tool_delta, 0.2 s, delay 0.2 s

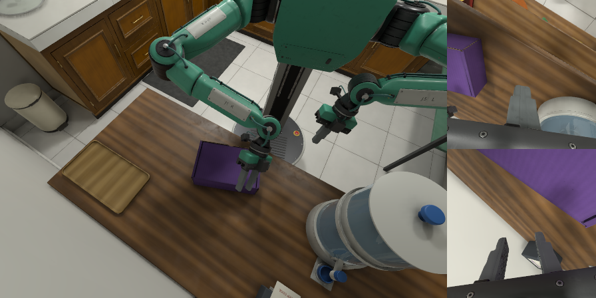R 87 662 204, -31 65 -69, 76 61 23, 37. L 341 619 363, -28 93 -24, 94 21 -27, 0. Base. Camera 806, 2 89 46, 100 -3 0

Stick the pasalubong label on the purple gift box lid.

R418515547509485473500 L500500500500500500501 B500500500
